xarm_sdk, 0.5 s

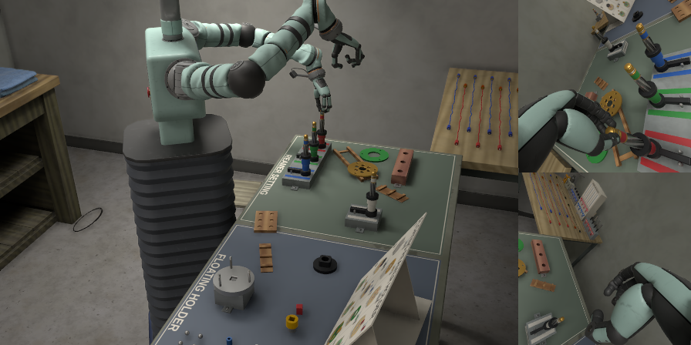R 456 -333 1392, 0 0 -100, 100 0 0, 14, tips 14 21 91, 14 58 92, 5 36 62. L 513 108 1078, -1 2 -100, -37 93 2, 6, tips 14 -31 104, 20 -49 105, 4 -49 105. Base. Camera -50 -1846 1952, 14 86 -49, 98 -18 -3
right.set_servo_cartesian([456.4, -333.4, 1392.1, 179.8, -0.1, 90.0])
right.set_gripper_position(148)
right.move_thumb(14.3, 20.7, 90.8)
right.move_index(14.3, 58.1, 92.0)
right.move_middle(5.2, 36.4, 62.0)
left.set_servo_cartesian([513.0, 108.1, 1078.1, 178.8, -0.1, -158.2])
left.set_gripper_position(62)
left.move_thumb(14.2, -30.6, 103.9)
left.move_index(19.8, -49.2, 105.2)
left.move_middle(4.3, -49.1, 104.6)
base.move(0.0, 0.0, 0.0)

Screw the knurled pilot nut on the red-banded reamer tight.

right.set_servo_cartesian([457.1, -333.9, 1391.7, 179.9, -0.1, 90.0])
right.set_gripper_position(153)
right.move_thumb(14.3, 19.9, 90.6)
right.move_index(14.3, 58.2, 91.9)
right.move_middle(5.2, 36.4, 62.1)
left.set_servo_cartesian([514.3, 105.8, 1079.5, 180.0, -0.1, -212.3])
left.set_gripper_position(0)
left.move_thumb(12.7, -42.7, 99.9)
left.move_index(18.7, -42.2, 102.3)
left.move_middle(4.9, -44.1, 102.3)
base.move(0.1, 0.1, 0.0)
